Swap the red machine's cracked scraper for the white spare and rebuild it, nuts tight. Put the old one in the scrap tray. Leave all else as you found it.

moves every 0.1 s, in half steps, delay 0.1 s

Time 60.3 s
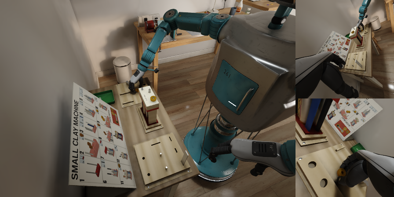C547 R478663425500600500417500444023t514527625i524566625m507565625e536580490 L556605285499600500590500456084t515503624i521404625m504404625e643572249

Rt500494500i500505500m500506500
Rt500496500
Ri500502500
Rt501500500m500501500
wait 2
R500476498
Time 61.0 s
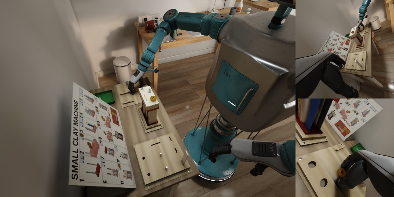C547 R478663425500600500417500444033t515522625i524571625m507571625e536580490 L556605285499600500590500456084t515503624i521404625m504404625e643572249

R502450490500504500500t500499500i500501500m500501500e504478507
R511426472500528500500e498476501
R519410455500554500500
R524400442500572500500m500501500
R526398434500578500500t500499500i500501500
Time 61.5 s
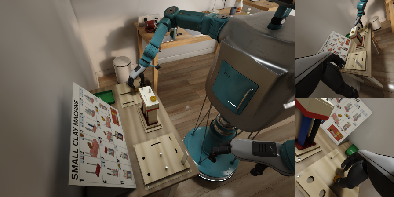C547 R480648419500600500407500462035t515522625i524571625m507572625e535577490 L556605286499600500590500456084t515503624i521404625m504404625e643572249

R529400431502580500500
R529402431502582500500t500498500i500502500m500501500e426460386
R529402429500582500500e434452369
R530404425500580498500m500502500e449432357
R536424418501580496500m500501500e468416347
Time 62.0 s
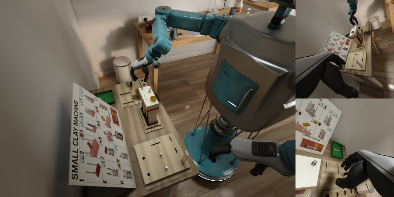C547 R487621401499600499406500535038t515520625i524573625m507573625e518568466 L556604285499600500590500456084t515503624i521404625m504404625e643572249

R538446408502582499500t500499500i499501500m500501500e489412337
R543472397502582500500e511424330 Le500500500
R545490389502580500500t500499500i500501500m500501500e530444330
R543502397500574500500e542464350
R537510412498564500500t500499500i500501500e544484375
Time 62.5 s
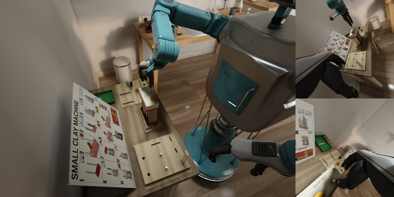C547 R498609376500600501455499589040t515519625i524574625m507574625e517548423 L556605285500600500590500456084t515503624i521404625m504404625e643572249

R523522444498540500500e533496421
R510530474e520498459
R501522494
hold
R500500500
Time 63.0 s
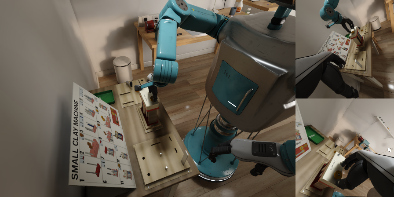C547 R503614363500600500484500599041t515519625i524575625m507575626e524546404 L556605285499600500590500456084t515503624i521404625m504404625e643573249

hold
hold
hold
R500510500t501501500i500498500m500499500
R500520500t501504500i500497500m500497500
R500524500t500506500i500495500m500494500
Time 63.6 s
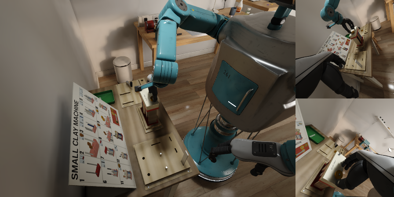C547 R503616363500600500484500599040t515519625i524574625m507574625e524547404 L556605285499600500590500456084t515503624i521404625m504404625e643573249

R500522500500502502500t500506500i500495500
Rt500505500i500495500m500494500
R502504500500500500500t500505500i500495500m500494500
Rt500505500i500495500m500494500
R500500500t500501500i500495500m500494500
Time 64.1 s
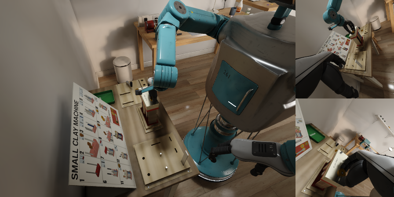C547 R504619363500600500485500599024t515527625i524567625m507566626e524549403 L556605285499600500590500456084t515503624i521404625m504404625e643573249

Ri500495500m500499500
Rt500507498i500498499m500497498
Rt501517495i499495498m499493497
Rt502524492i499491497m499489495
R500500500500492500500t502525491i498489496m499489495
R500500502500452500500t502524492m500489495
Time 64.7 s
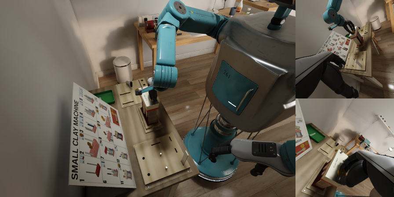C547 R503619363500600500485500599020t516529624i524564625m506563625e524549403 L556605285499600500590500456084t515503624i521404625m504404625e643573249

R498498501500408500500e498462536
R498498501500388500500
R500500502500384500500i499490497e485472572
R500500500500382500500e477490587
R498498500500382500500
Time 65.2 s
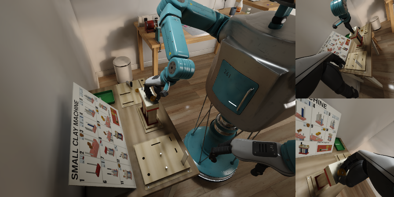C547 R503619363500600500420500560019t516529624i524564625m507563625e522542414 L557605285499600500590500456084t515503624i521404625m504404625e643572249

R500498500500384500500
R500500500500384500500e491504607
R500500498500384498500
R500500498500386498500e501514599
R500500498500400500500
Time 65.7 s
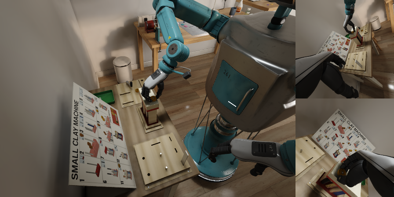C547 R503619363500600501410500457019t516529624i524564625m507563625e518543442 L556605286499600500590500456084t515503624i521404625m504404625e643572249

R502500499500418500500
R502500499500426498500
R502498499498430500500
R500498498498432500500e488552524
R502498499500432500500e481582518
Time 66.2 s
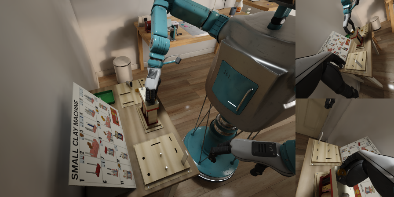C547 R503619363500600501466501406019t515529624i524564625m507564625e519547454 L556605285499600500590500456084t515503624i521404625m504404625e643572249

R503498497500426500500e479600503
R502498499500414500500e479602477
R502498499500402500500
R502500499500392500500
R502498499500390500500t502519494i498492498m499491497
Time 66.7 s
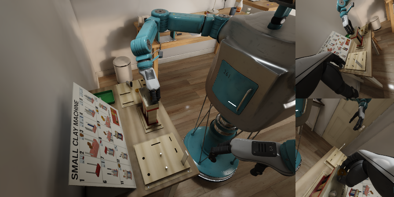C547 R503619363500600500537500407019t515529624i524564625m507563625e514570451 L556605286499600500590500456084t515503624i521404625m504404625e643572249

R502498499500424500500t500507498i499497499m500497499
R502498499500468500500t500499500i500501500m500501500
Rt499499500
R502498500t499499500i500502500m500502500
Rt499499500i500502500m500503500
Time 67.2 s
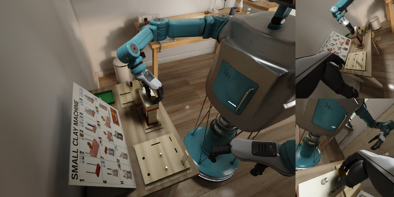C547 R503619363500600499580499440023t516527625i524565625m507565625e512573438 L556605286499600500590500456084t515503624i521404625m504404625e643572249

Rt499496500i500505500m500506500
Rt499493499i500507500m500508500
Rm500506500
Rt500497500
hold
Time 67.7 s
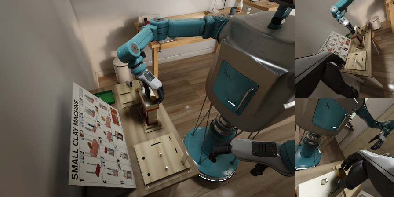C547 R503619363500600500580500440037t515520624i524572625m507573625e512573438 L556605285499600500590500456084t515503624i521404625m504404625e643572249

R500498500
R500494500500506500500t500501500
R500490500502544500500
R500490502502588500500e508478580
R501492502500604500500e514470590
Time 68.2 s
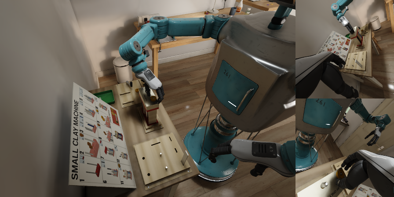C547 R503617363500600501565501424038t515520624i524573625m507574625e512573441 L556605285499600500590500456084t515503624i521404625m504404625e643572249

R502494500498602500500e516458572
R500498500498594500500
R500500500498586500500
R500500500498582500500e511454515
R500500500498582500500e508450494
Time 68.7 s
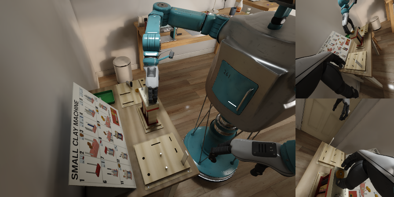C547 R503617363500600501483501401038t515520624i524573625m507574625e516562457 L556605285499600500590500456084t515503624i521404625m504404625e643572249

R500500500500584500500
R500500498500586500500
R498498500500594500500
R498498500500608500500e492476420
R500502498500618500500
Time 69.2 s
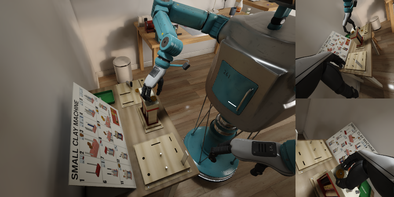C547 R503617363501600501417501445038t515520624i524573625m507574625e516554451 L556604286499600500590500456084t515503624i521404625m504404625e643573249

R499508498500620502500m500499500
R498512500500620502500t500505500i500496500m500495500e504502388
R500512500500620500500e509514393
R502510500502620500500t500505500i500496500m500495500e518506399
R504508501502620499500t500504500i500496500m500495500e526492407
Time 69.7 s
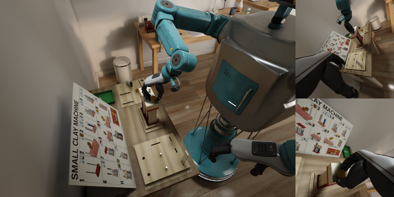C547 R503619363500600499413501549030t515524624i524570625m507569625e516553423 L556605285500600500590500456084t515503624i521404625m504404625e643572249

R500498498500590500500t500504500i500496500m500495500e524488434
R500498498500542500500t500501500i500496500m500495500
Rt500498500i500496500m500499500
Ri500495500
Rt500502500i499500500m500498499
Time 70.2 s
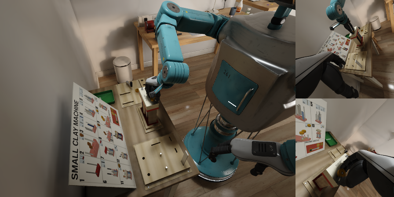C547 R503619363500600500449500586025t515525624i524564625m507565626e520552410 L556605286499600500590500456084t515503624i521404625m504404625e643572249

Rt501512498i499497499m500494498
R500500498500488500500t502520494i499492497m499490496
R500500500500446500500t502518495
R500500500498404500500t501512497i499494498m499492497e491472557
R500500500498384500500
R500500500500382500500t500513496i499493498e489478592
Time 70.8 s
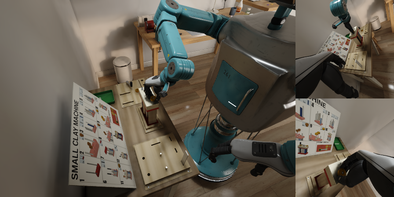C547 R503619363500600500415500552020t516529624i524564625m506563625e518547421 L556605285499600500590500456084t515503624i521404625m504404625e643572249

R500500500500382500500t500514496
R500500500500380500500t499515496i499492498m500492497e493504607
R500500500500380498500
R502500499500386498500t499514496i498493498e504516597
R502500499498400500500e510506572
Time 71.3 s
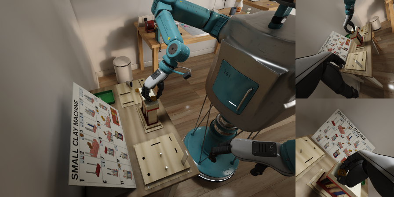C547 R503619363500600501410500457020t516529624i524564625m506563625e516547443 L556604286499600500590500456084t515503624i521404625m504404625e643572249

R502500500498414500500
R502500500500422498500
R500500498500428498500
R500498498498430500500
R500498498498430501500e486568509
